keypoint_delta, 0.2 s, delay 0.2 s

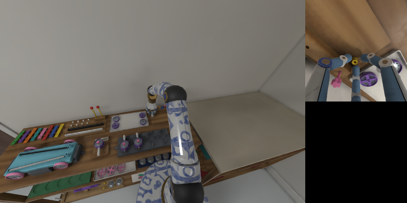R -5 677 601, -1 100 -1, -84 -2 -54, 24, tips 0 -20 146, 18 10 146, -17 10 146. Base. Camera 1485, 0 66 75, 100 0 0

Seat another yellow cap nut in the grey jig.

R500502499496499498504500503t500499500i499500500m499501501 B500500500
